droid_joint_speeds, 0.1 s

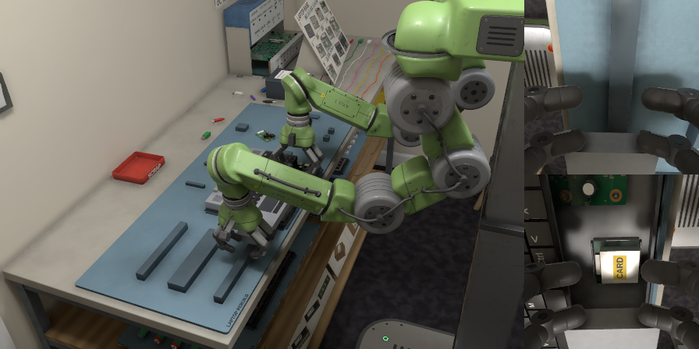R joints -17 -24 62 80 123 153 -45, 418 -65 899, 0 13 -99, -100 0 0, 40, tips 18 -28 131, 18 28 131, -18 27 131, -18 -28 131. L joints 17 -31 74 70 122 154 -79, 416 271 902, 0 -11 -99, 100 1 0, 38, tips 18 27 131, 18 -27 130, -18 -27 131, -18 27 131. Torso joints 719. Base. Camera -37 1088 1726, 36 -75 -55, -91 -40 -6

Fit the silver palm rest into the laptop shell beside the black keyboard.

[0.47, -0.27, 0.20, 0.01, 0.01, 0.00, -0.47, 0.68, 0.000, 0.000, 0.000, 0.000, 0.000, 0.000, 0.000, 0.000, 0.000, 0.000, 0.000, 0.000, -0.49, -0.04, -0.15, 0.28, -0.01, 0.02, 0.44, 0.70, 0.000, 0.000, 0.000, 0.000, 0.000, 0.000, 0.000, 0.000, 0.000, 0.000, 0.000, 0.000, 0.000, 0.000, 0.000, 0.00]
